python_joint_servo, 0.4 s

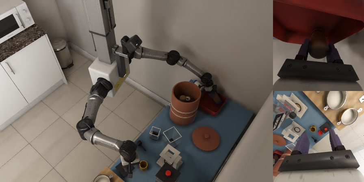R joints 130 66 -117 67 -86 100 -133, 511 -625 1119, 9 -11 -99, -77 -64 0, 58. L joints 78 29 -98 38 -81 37 -7, 785 345 786, 57 -14 -81, 23 97 0, 49. Torso joints 241. Base. Camera 816 -1029 2432, -31 54 -78, 89 45 -5
right.servo_j([2.269, 1.159, -2.048, 1.170, -1.499, 1.738, -2.323])
right.gripper.move(0.058)
left.servo_j([1.356, 0.505, -1.718, 0.665, -1.419, 0.648, -0.113])
left.gripper.move(0.049)
torso.move(0.241)
base.move(0.000, 0.000, 0.000)

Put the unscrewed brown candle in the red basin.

right.servo_j([2.269, 1.158, -2.048, 1.168, -1.499, 1.739, -2.324])
left.servo_j([1.353, 0.531, -1.748, 0.713, -1.432, 0.707, -0.074])
left.gripper.move(0.044)
